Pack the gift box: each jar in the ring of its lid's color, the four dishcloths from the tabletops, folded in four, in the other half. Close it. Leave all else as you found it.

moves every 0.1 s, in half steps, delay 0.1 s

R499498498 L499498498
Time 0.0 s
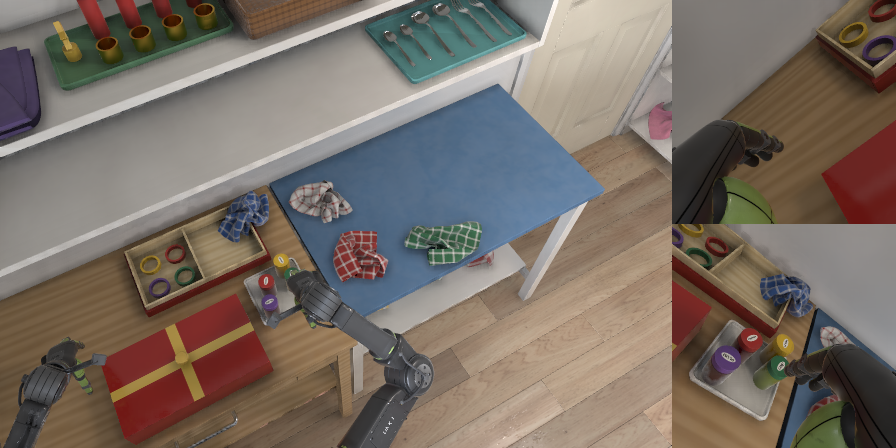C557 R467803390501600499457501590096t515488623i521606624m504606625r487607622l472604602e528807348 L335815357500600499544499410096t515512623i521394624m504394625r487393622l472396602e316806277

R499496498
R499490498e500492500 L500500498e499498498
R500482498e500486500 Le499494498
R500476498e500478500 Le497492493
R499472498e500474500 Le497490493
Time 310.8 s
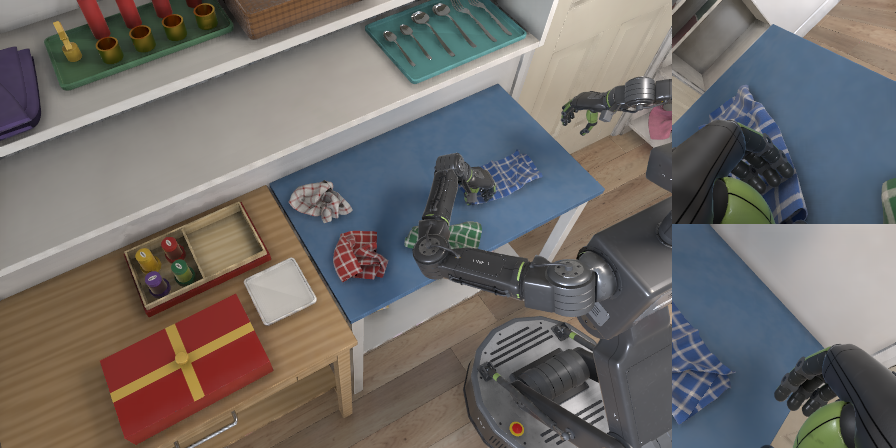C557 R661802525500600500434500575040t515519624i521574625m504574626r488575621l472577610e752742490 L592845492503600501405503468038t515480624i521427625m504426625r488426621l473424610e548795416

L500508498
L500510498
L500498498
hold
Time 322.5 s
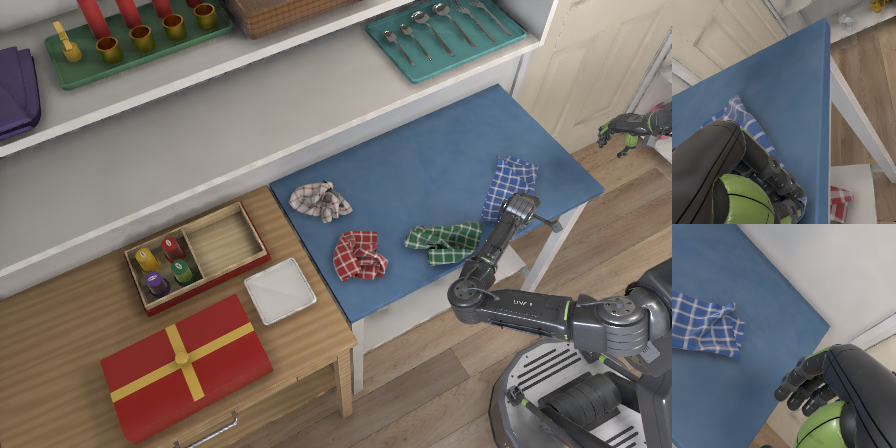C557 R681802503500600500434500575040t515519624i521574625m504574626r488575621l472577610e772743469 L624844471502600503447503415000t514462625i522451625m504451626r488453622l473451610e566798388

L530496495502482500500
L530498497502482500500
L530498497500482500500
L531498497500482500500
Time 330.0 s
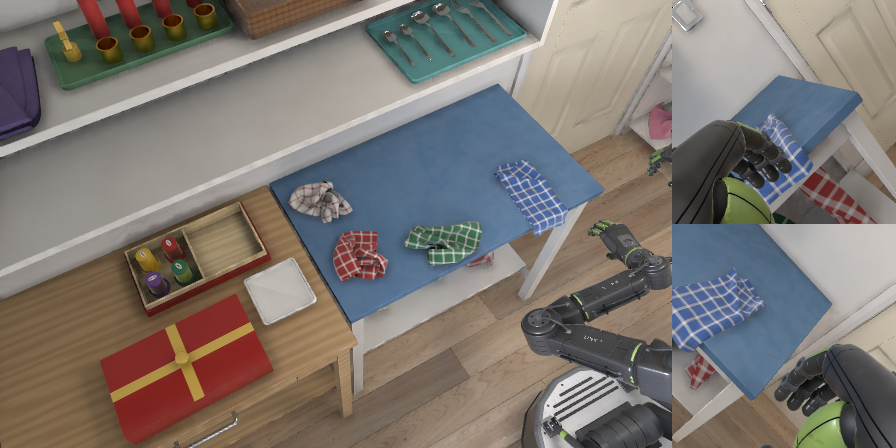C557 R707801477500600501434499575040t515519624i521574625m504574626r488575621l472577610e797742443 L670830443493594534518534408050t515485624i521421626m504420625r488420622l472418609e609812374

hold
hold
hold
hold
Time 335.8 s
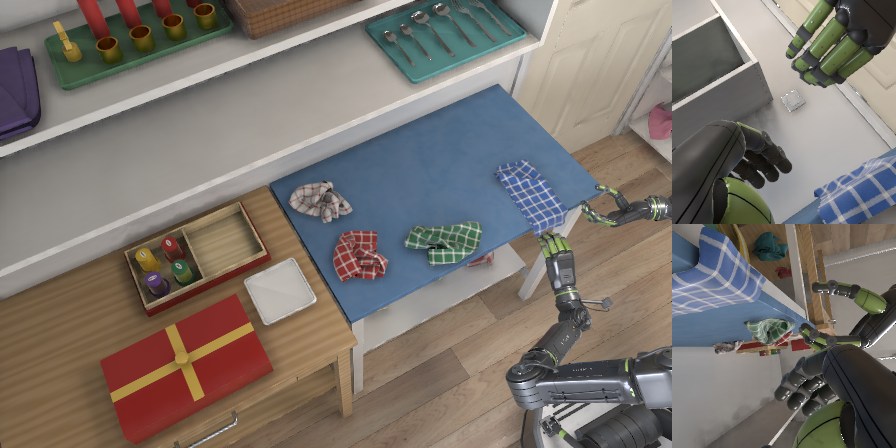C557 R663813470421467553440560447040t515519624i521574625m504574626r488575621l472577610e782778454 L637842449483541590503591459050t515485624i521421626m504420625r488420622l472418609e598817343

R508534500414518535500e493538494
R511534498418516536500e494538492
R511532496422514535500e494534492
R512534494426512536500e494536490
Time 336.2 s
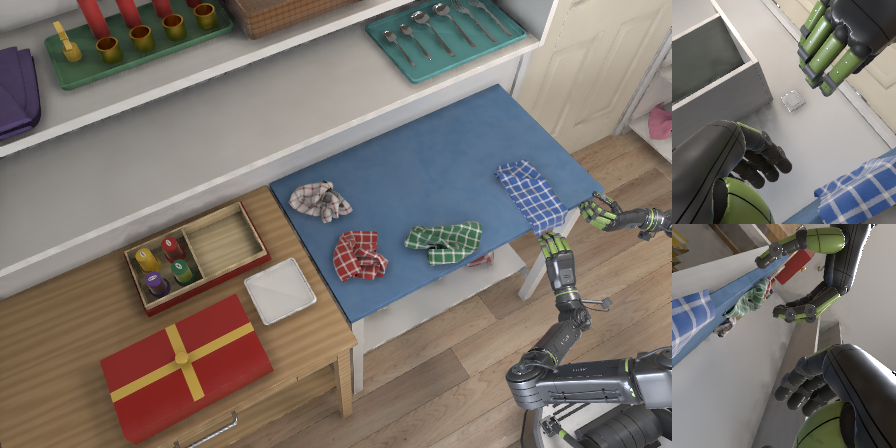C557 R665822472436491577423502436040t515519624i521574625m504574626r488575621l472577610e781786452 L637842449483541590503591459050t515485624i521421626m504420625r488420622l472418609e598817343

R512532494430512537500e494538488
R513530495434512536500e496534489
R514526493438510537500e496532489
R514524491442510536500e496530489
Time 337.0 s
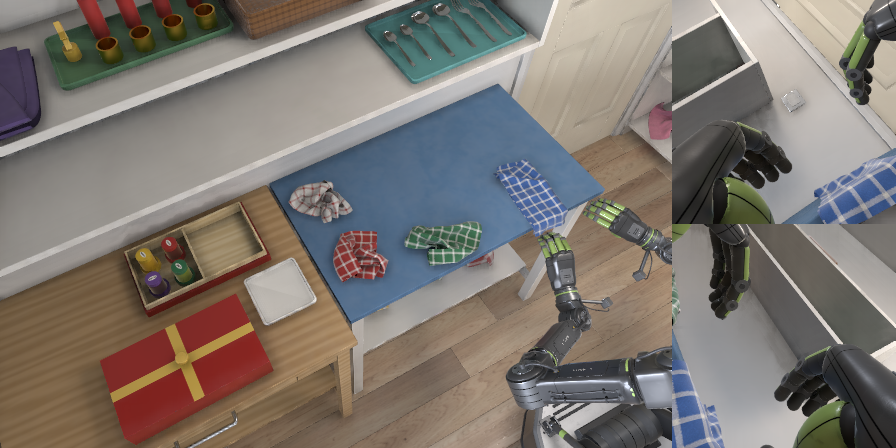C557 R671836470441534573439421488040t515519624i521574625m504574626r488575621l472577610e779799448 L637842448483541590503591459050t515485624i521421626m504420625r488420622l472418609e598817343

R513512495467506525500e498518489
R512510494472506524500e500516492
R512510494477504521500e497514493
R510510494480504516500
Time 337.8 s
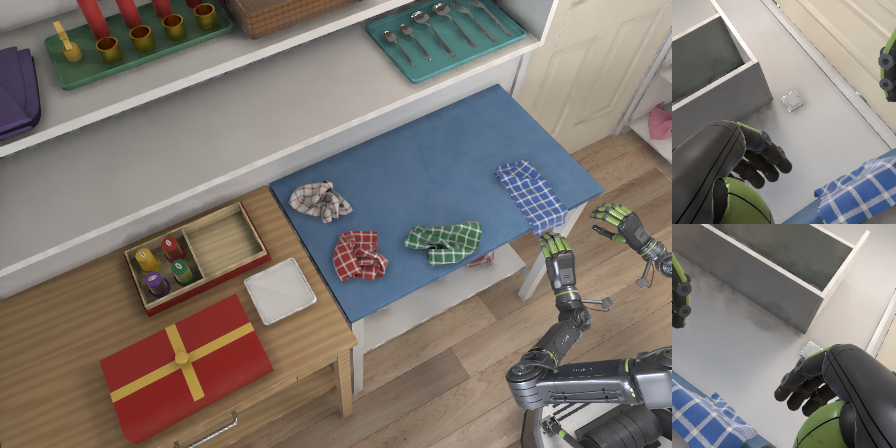C557 R675841468435541564466409524040t515519624i521574625m504574626r488575621l472577610e779806444 L637842449483541590503591459050t515485624i521421626m504420625r488420622l472418609e598817343

hold
hold
R493508503507500504500t500490500i500510500m500510500r500510500l501507500 L503508507509500504500t500505500i500495500m500495500r500495500l501497500
R483518504516500510500 L505516515517500506500
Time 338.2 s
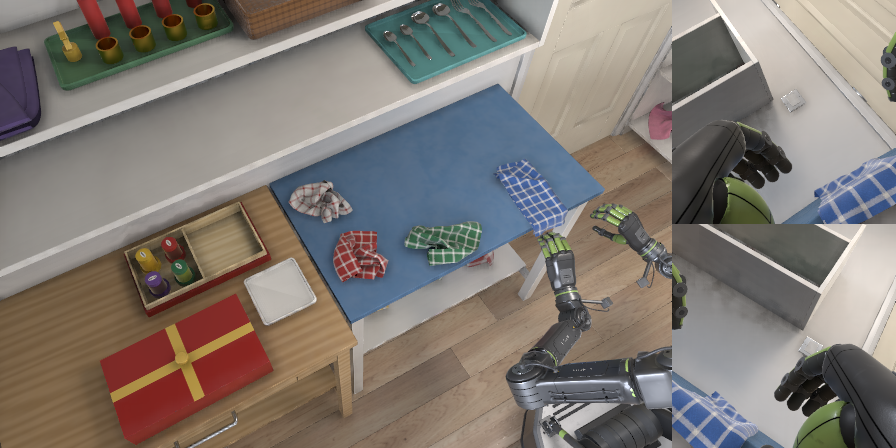C557 R675842468434540564468409525040t515519624i521574625m504574626r488575621l472577610e779806444 L637842449483540590503592460050t515485624i521421626m504420625r488420622l472418609e598817343

R474528506522500513500 L505526522522500509500l500497500
R471530510524502514500l499504499 L505528524526500510500l500498500
R469534509525502516500e430540484 L509530525526500512500
R470532507525502516500 L509530525526498512500l500499500
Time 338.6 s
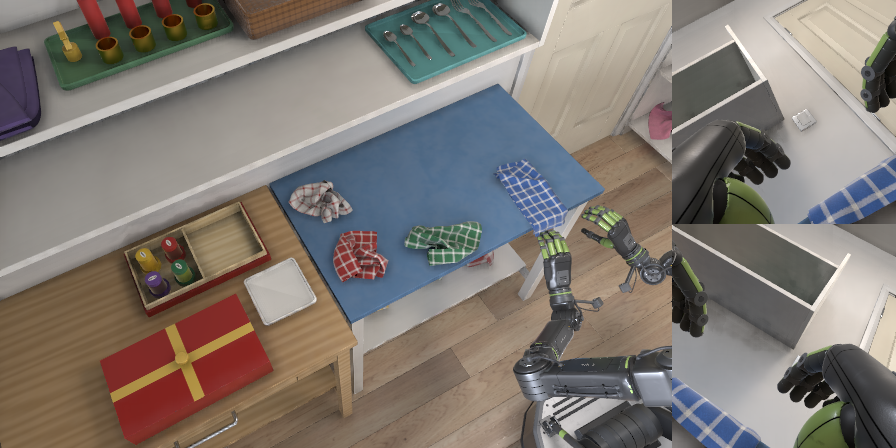C557 R671847470432526568476404512059t515510624i521584625m504584626r488585621l473584609e770814442 L638846453481525595497596474059t515490624i521416626m504416625r487415622l473414609e604822349

R472530506524500514500l500501500 L507528524524498510500
R476528507520500513500 L507524522522500509500
R482522506516502510500 L506518518517500508500
R488512506511502507500 L504512511511500505500
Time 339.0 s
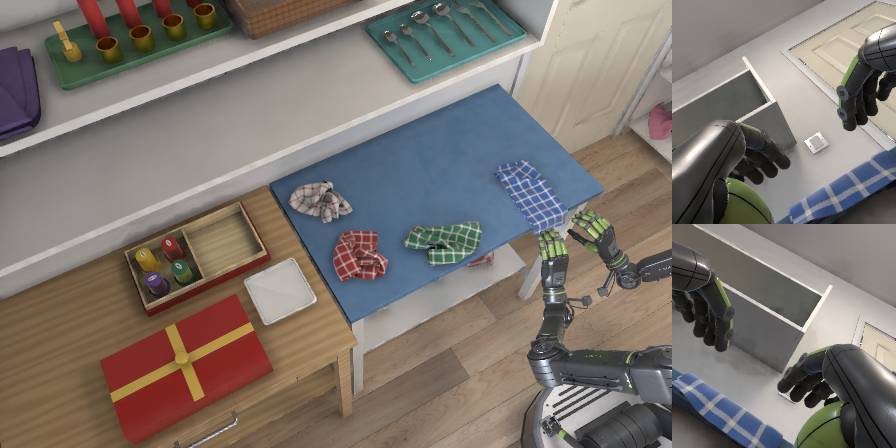C557 R664853472430504571488401493060t515509624i521584625m504584626r488585621l472587609e754822436 L639852459479503598488599494059t515490624i521416626m504416625r487415622l473413609e615828359

R494506501
R498500500502500500500
hold
hold
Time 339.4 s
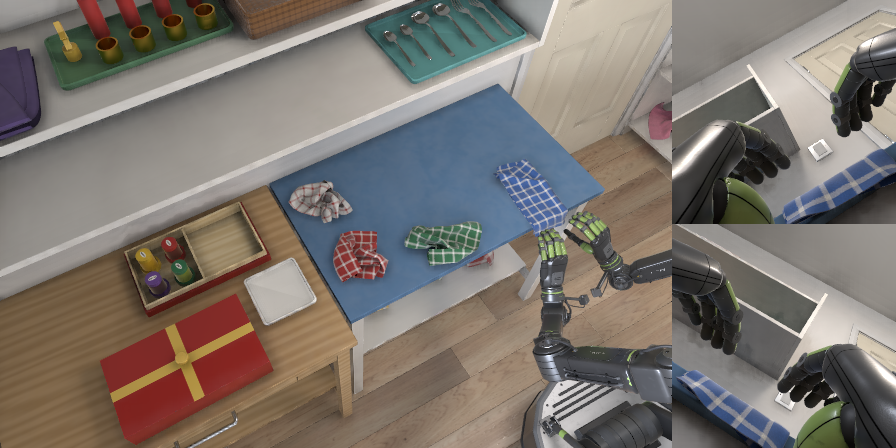C557 R662855472430500571490401490060t515509624i521584625m504584626r488585621l472587609e749824433 L639853460480500598487599497060t515490624i521416626m504416625r487415622l473413609e620829362

hold
hold
L502498500
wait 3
R500498500 L500498500
R497498503 L499498504
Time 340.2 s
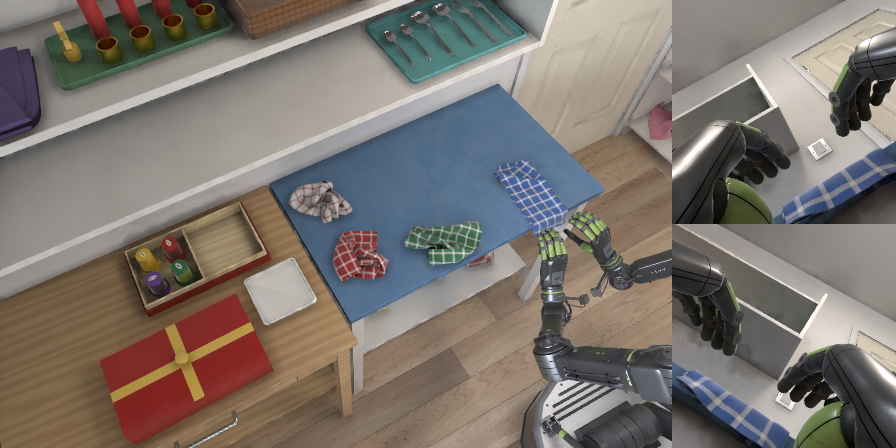C557 R662855472430500572490401490060t515509624i521584625m504584626r488585621l472587609e749824433 L639853461479500598487599497060t515490624i521416626m504416625r487415622l473413609e620829362

R494498507 L498496508
R496498509 L498496508
R496498509 L498496508
R496498509 L498496508
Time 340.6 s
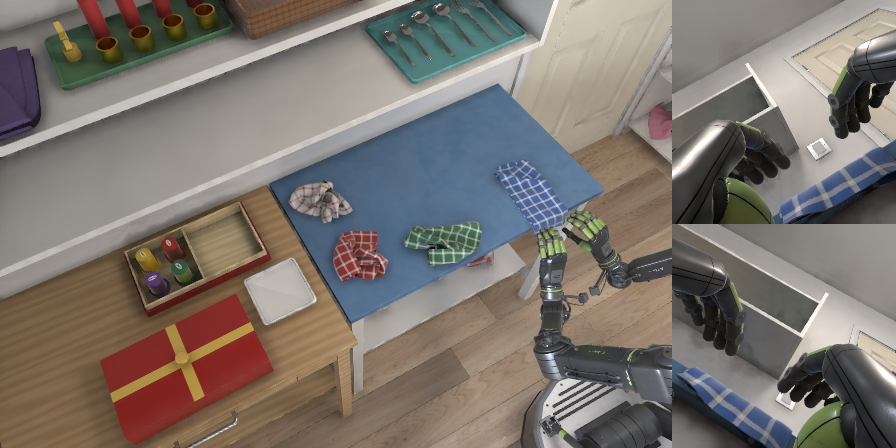C557 R661855474430500571490401490060t515509624i521584625m504584626r488585621l472587609e747824433 L639853462479500598487599497060t515490624i521416626m504416625r487415622l473413609e621829363

R494498509 L498496508
R494498509 L496496507
R494498509 L496496507
R494498507 L498496508
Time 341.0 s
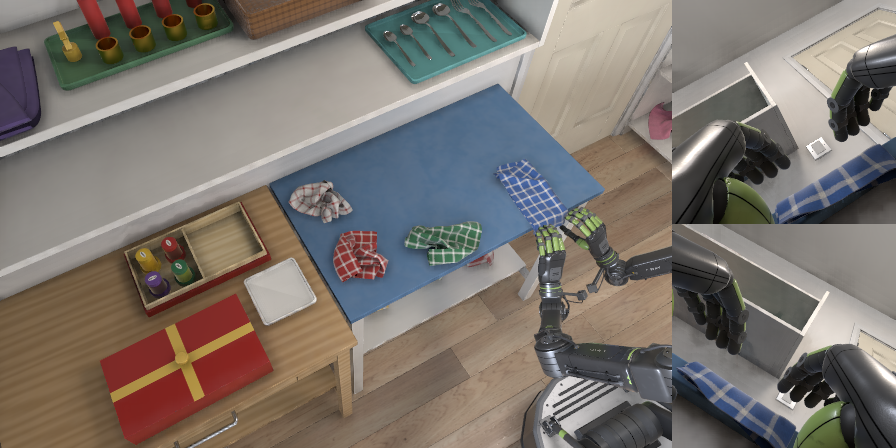C557 R660855476430500571490401490060t515509624i521584625m504584626r488585621l472587609e745824433 L639853464479500598487599497060t515490624i521416626m504416625r487415622l473413609e621829364

R496498507 L498496508
R496498507 L498496508
R494498509 L498496508
R494498509 L499496506
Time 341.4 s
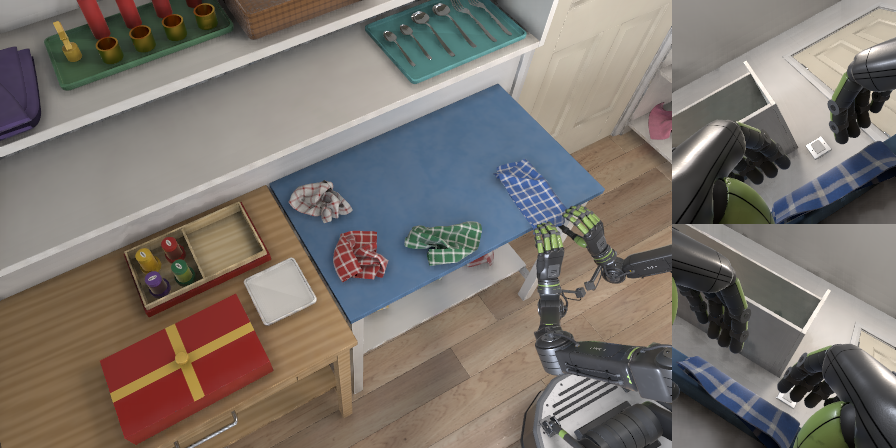C557 R659855478430500572490401490060t515509624i521584625m504584626r488585621l472587609e743824432 L638852466479500598487599497060t515490624i521416626m504416625r487415622l473413609e622828366

R496498509 L499496506
R496496507 L498494508
R495492505 L498492508
R495490505 L499490506
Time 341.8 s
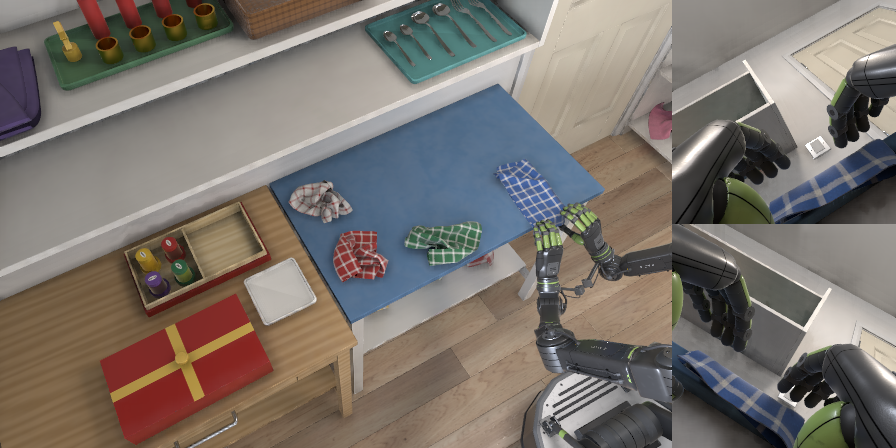C557 R658855480430500571490401490060t515509624i521584625m504584626r488585621l472587609e741824432 L637852468479500598487599497060t515490624i521416626m504416625r487415622l473413609e623828367

R498490501 L500488502
R500488498 L500486500
R503486495 L501486496
R503486495 L501488496
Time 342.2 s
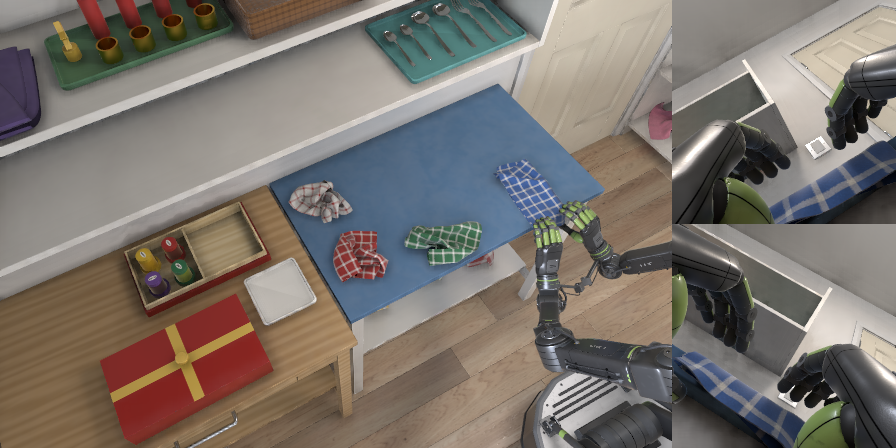C557 R657853481430500572490401490060t515509624i521584625m504584626r488585621l472587609e741823433 L637850469479500598487599497060t515490624i521416626m504416625r487415622l473413609e621827367

R506488493 L501490496
R504488491 L503490497
R504490491 L503492495
R506490491 L503492495
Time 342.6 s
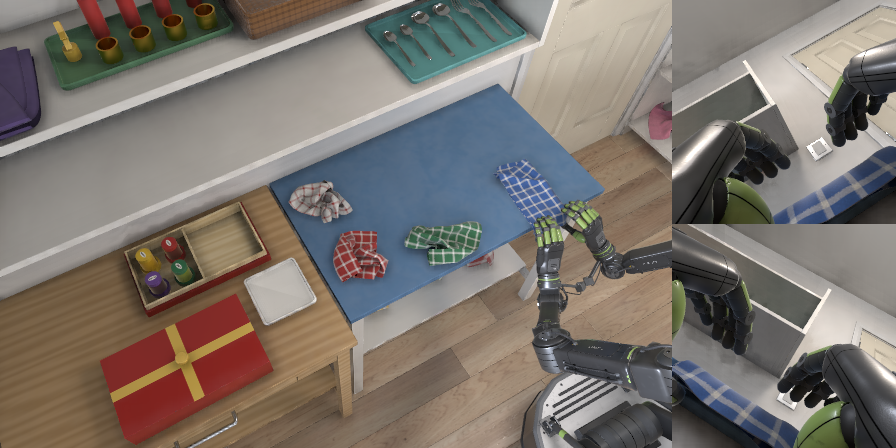C557 R658851480430500572490401490060t515509624i521584625m504584626r488585621l472587609e745822435 L637848468479500598487599497060t515490624i521416626m504416625r487415622l473413609e620827366

R506490491 L501492494
R504490491 L501492494
R504490491 L503492495502500500500
R504488493 L503492495
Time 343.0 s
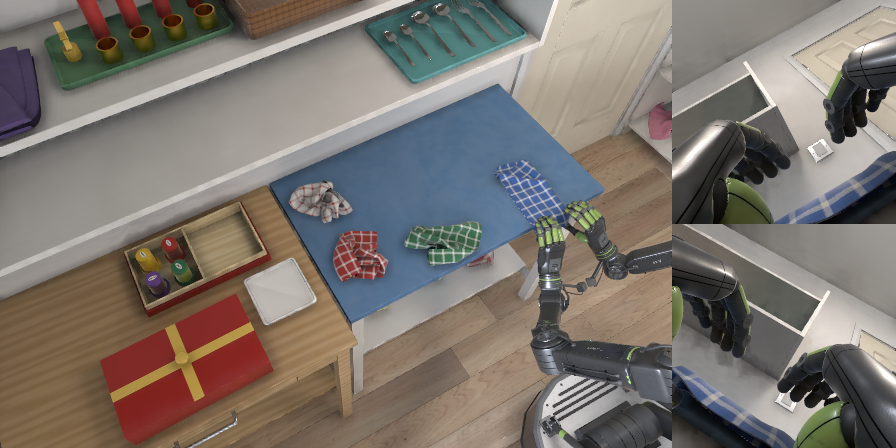C557 R658849478430500572490401490060t515509624i521584625m504584626r488585621l472587609e747822436 L637847468479500598487599497060t515490624i521416626m504416625r487415622l473413609e618827365

R504488493 L503492495
R504490491 L501492494
R504490493 L501492494
hold
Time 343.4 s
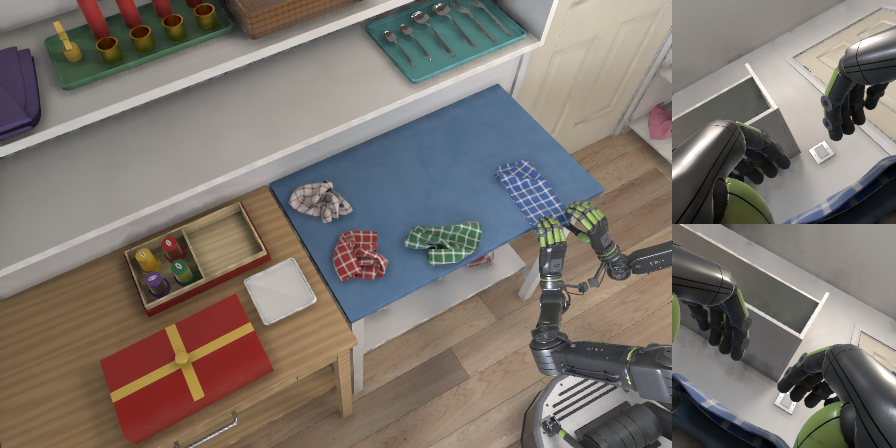C557 R659847477430500572490401490060t515509624i521584625m504584626r488585621l472587609e750821437 L638846467479500598487599498060t515490624i521416626m504416625r487415622l473413609e618826365

R500496498
hold
hold
R500500498t500505500i500495500m500495500r500495500l500494500 L502500499t500495500i500504500m500505500r500505500l500505500
R502502499 L500502498
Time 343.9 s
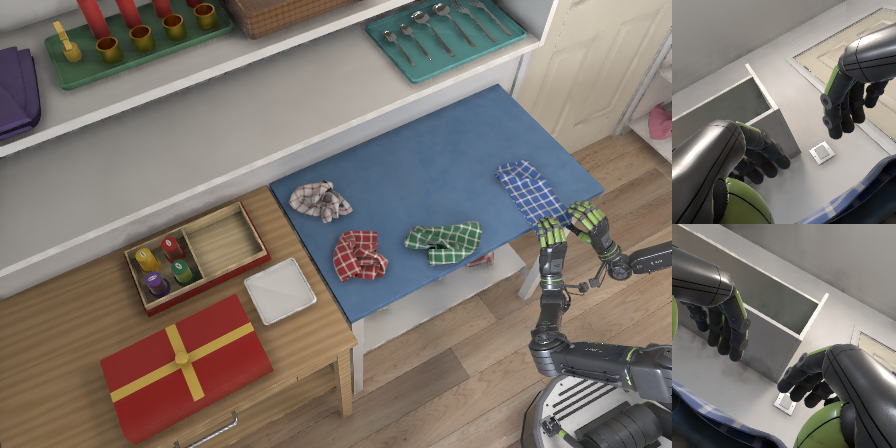C557 R659847476430500572490401490060t515509624i521584625m504584626r488585621l472587609e750821437 L638845467479500598487599498060t515490624i521416626m504416625r487415622l473413609e617826364

R502502499t500505500i500495500m500495500r500495500l500495500 L500502498t500495500i500505500m500505500r500505500l500505500
R502502499t500504500i500495500m500494500r500495500l500495500 L500502498t500496500i500505500m500505500r500505500l500505500
R500502498t500504500i500495500m500494500r500495500l500494500 L500502498t500496500i500505500m500505500r500505500l500505500
R500502498t500504500i500495500m500494500r500495500 L500502498t500496500i500505500m500505500r500505500l500505500
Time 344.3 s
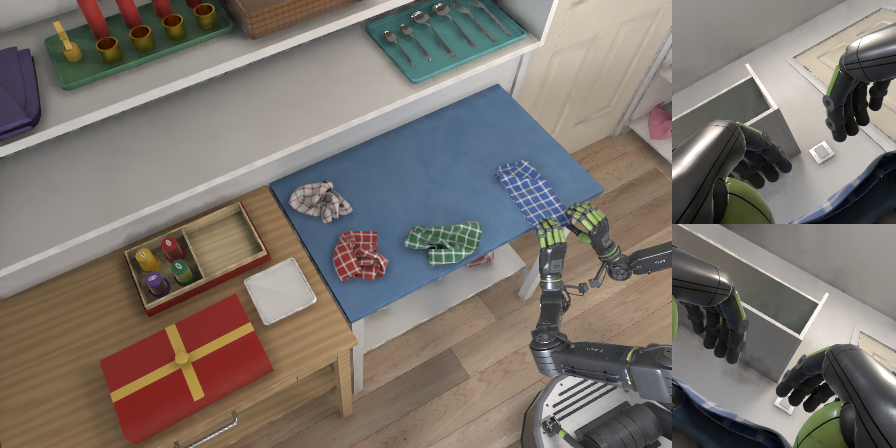C557 R660848476430500571490401490049t515515624i521578625m504578626r488579621l472580609e750821437 L638846466479499598487599498049t515485624i521421626m504421625r488421622l473420609e618827365

Rt500504500i500495500m500494500r500495500l500494500 L500502498t500496500i500506500m500505500r500505500l500505500
R502502499t500504500i500495500m500494500r500495500l500494500 L500502498t500496500i500506500m500505500r500505500l500505500
Rt500504500i500495500m500494500r500495500 L500502498t500496500i500506500m500505500r500505500l500505500
R502502499t500504500i500495500m500494500r500495500l500495500 Lt500496500i500506500m500505500r500505500l500505500
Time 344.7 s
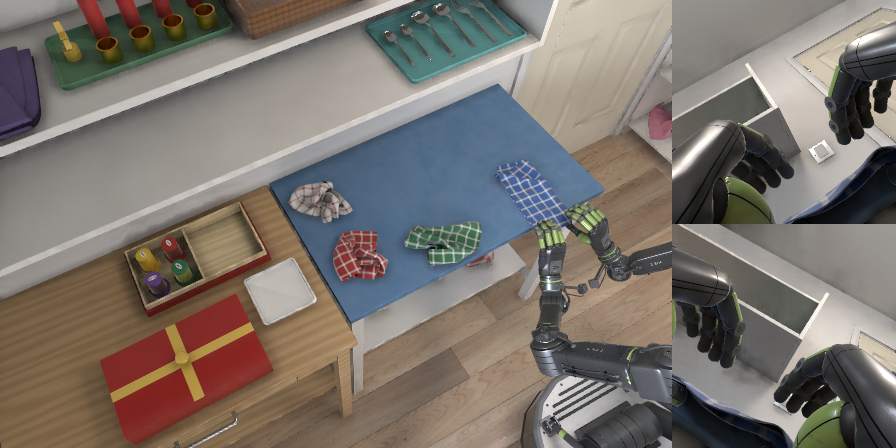C557 R660848476430500572490401490037t515519624i521572625m504570626r488573621l472572609e749821436 L638847466479500598487599498037t515481624i521428626m504428625r488427622l473426609e618827365

Rt500505500i500495500m500494500r500495500l500495500 L500500498t500496500i500506500m500505500r500506500l500505500
R502502499t500505500i500495500m500494500r500495500l500495500 L499502498t500496500i500506500m500505500r500506500l500505500
R502502500t500505500i500495500m500494500r500495500l500495500 Lt500495500i500506500m500505500r500506500l500505500
R500502500t500505500i500495500m500494500r500495500l500495500 L500502498t500495500i500506500m500505500r500506500l500505500
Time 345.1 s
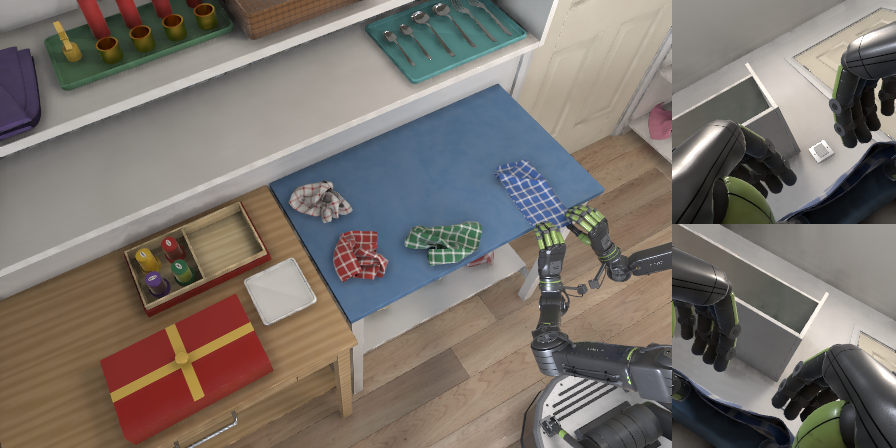C557 R660849476430500572490401490025t515524625i521566625m504563626r488567622l472566609e749822436 L638848466479500598487599498026t515476624i521435626m504434625r488434622l472432609e619827365

R500502498t500505500i500495500m500494499r500495500l500495500 L500502498t499495500i500506500m500505500r500506500l500505500
Rt500505500i500495500m500494499r500495500l500495500 L500502498t499495500i500506500m500505500r500506500l500505500
R502502499t500505500i500495500m500494500r500495500l500495500 L500500498t500495500i500507500m500505500r500506500l500505500
Rt500505500i500495500m500495500r500495500l501495500 L500502498t500495500i500507500m500505500r500506500l500505500
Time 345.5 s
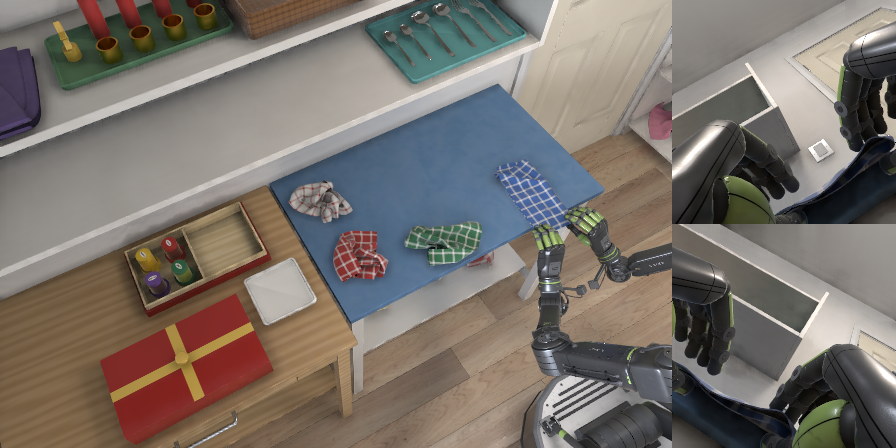C557 R660850476430500572490401490013t515530625i521560625m504556625r488561622l472560609e749822436 L637849466479500598487599498014t515470625i521442626m504440626r488441622l472438609e619827365

R502502499t500506500i500495500m500495500r500495500l501495500 Lt500494500i500507499m500506500r500506500l500505500
Rt499506500i500494500m500494500r500495500l500495500 L499502498t500495500i500507498m500506500r500506500l500505500
R500502498t499506500i500494500r500495500l500495500 L499502498t500494500m500506500r500506500l500505500
R500502498t499507499i500493499m500496499r500495500l500495500 L500502498t500494500m500506500l500505500
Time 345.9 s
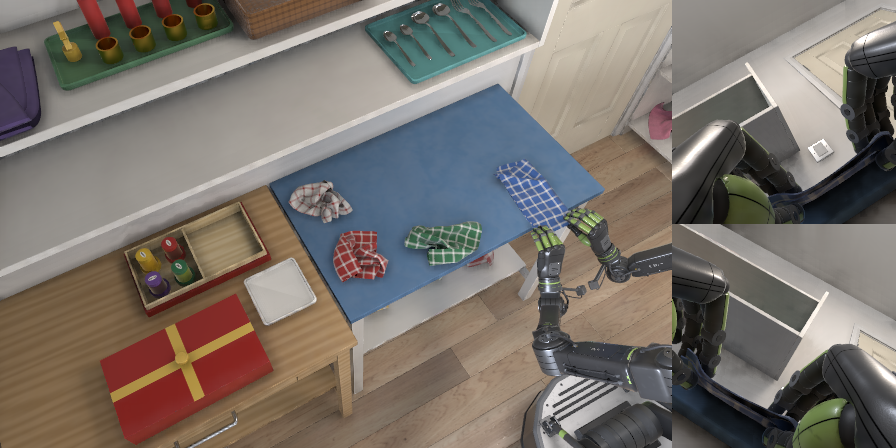C557 R660851477430500572490401490003t516535625i521555626m504550626r488555622l473554609e748823435 L637849466479499598487599498002t515465625i521449626m504447626r487449622l472445609e620828365

R502502499t499509499i500493498r500495500 L500502498t500492499m500505499l500505500
R502502499t500508498i499496499m500496498r500495500 Lt500493498m500503499
R502502499t500514496i499493498m500495498 L499502498t501486495i499507497m501505497
Rt501519493i498490496m501493496 L499502498t501481493i499510496m501506496
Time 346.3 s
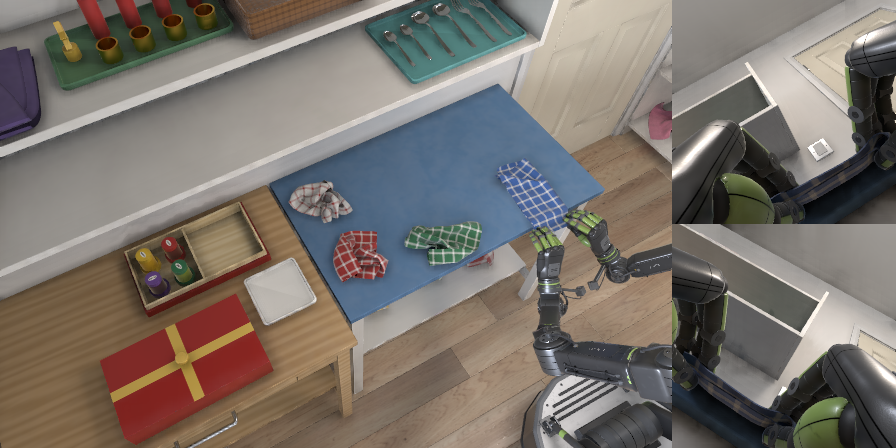C557 R660852476430500571490401490000t516536626i522552626m504550627r488549622l472549609e748823435 L637850466479499598487599498000t515464626i522449626m504450627r487453622l472450609e620828365

R502500500t501521493i499489496 Lt501480493i499511496m501506497
Rt501520493
hold
hold
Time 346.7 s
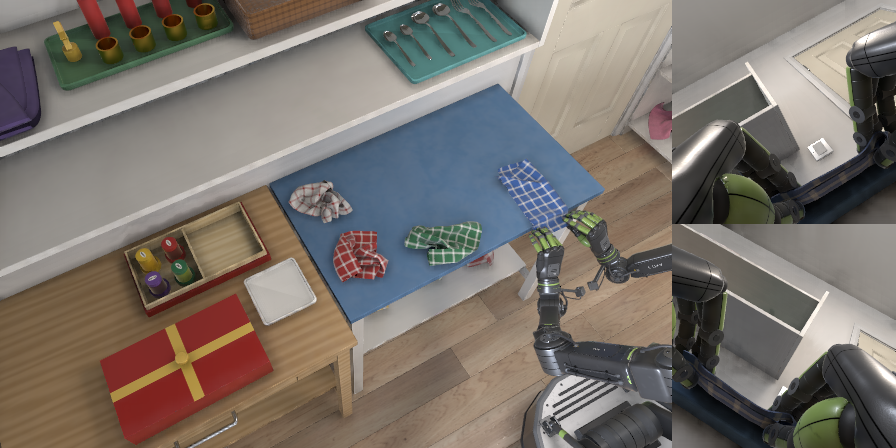C557 R660852477430500571490401490000t516537626i522551626m504549626r488547622l472549609e747823434 L637851466479499598487599498000t516463625i523450626m504450626r487453622l472451609e621828365

hold
R500482500498500500500 L500484500498500500500
R500462502495500497500 L502468500494500499500e469484493
R497446505493500496500e533464536 L500452502493500496500e459478491
R497438505493500496500 L501444502493500496500
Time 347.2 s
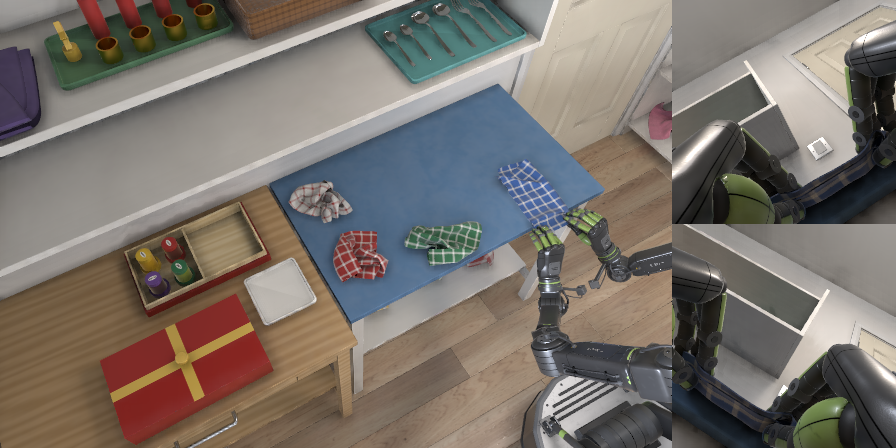C557 R660849477430502572489401492000t516537626i522551626m504549626r488547622l472549609e750821437 L637848466479502598487599496000t516464625i523450625m504450626r487453622l472451609e618827364

R496434507491500494500 L499438504489500493500
R496432507487500493500 L499434504487500493500
R496432507483500492500 L499434506485500492500
R496434507483498492500 L496436507483500492500
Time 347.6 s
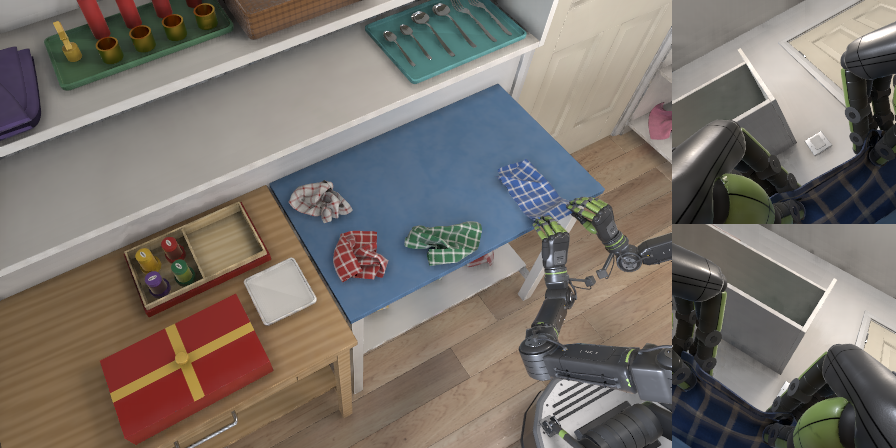C557 R659838479431509572485401498000t516537626i522551626m504549626r488547622l472549609e758813444 L637838467479509597491599489000t516464625i523450625m504450626r487453622l472451609e608822361

R496432509483498492500e529454525 L496434507483502492500
R496432509484500490500 L496434507484502490500
R496432507484500490500 L496432507484500490500e471468500
R497434505484500490500 L496432507483500492500
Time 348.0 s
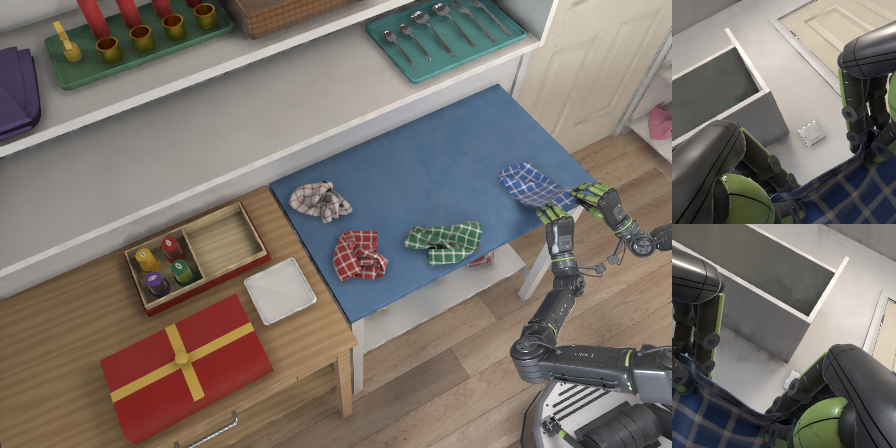C557 R658823481432524569478403512000t516537626i522551626m504549626r488547622l472549609e765803449 L636823469481524595499597475000t516464625i523451625m504450626r487453622l472451609e602816358

R497434505483500492500 L496434507483500492500
R499434506483498492500e514452518 L499434506483500492500
R499432504485498492500 L499432504485500492500
R500434502487500493500 L500432502487502493500e480458516
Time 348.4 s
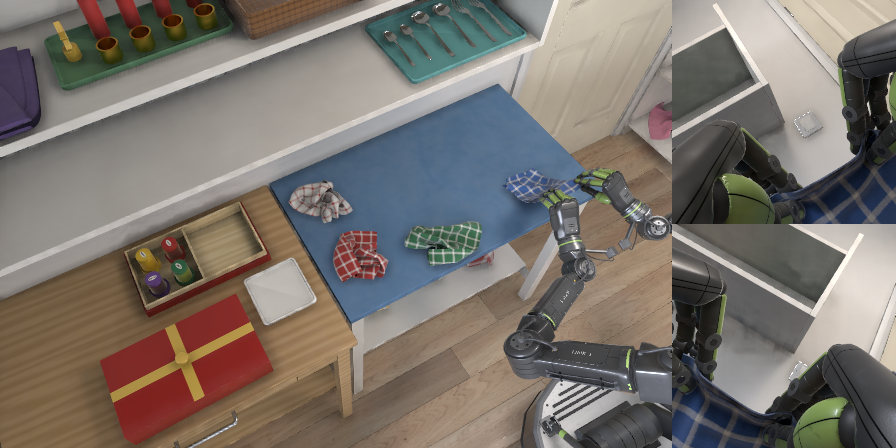C557 R657809483434537565472407524000t516537626i522551626m504549626r488547622l472549609e770795453 L635810471482537591505593463000t516463625i523451625m504451626r487453622l472451609e597809359

R501436502487500493500 L501434502487502493500e481454518
R501434502487500493500 L501436502487500493500e485454521
R502434500487500493500 L502436500487500493500e487454522
R502434499487500493500 L502434500487500495500e487452522
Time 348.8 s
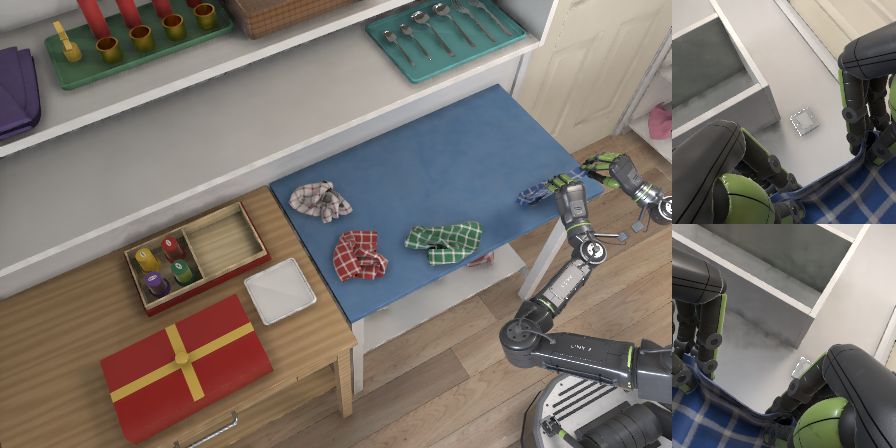C557 R657798483436546561467411532000t516537626i522551626m504549626r488547622l472549609e772784455 L636798472485546588509589455000t516463625i523451625m504451626r487453622l472451609e593800363

R505432497487500493500 L503432497487500495500e491450522
R508434494489500493500 L505434495487500493500e491450521
R510436492489500493500 L508436492489500493500e494450519
R511438490489500493500 L511438488489500495500
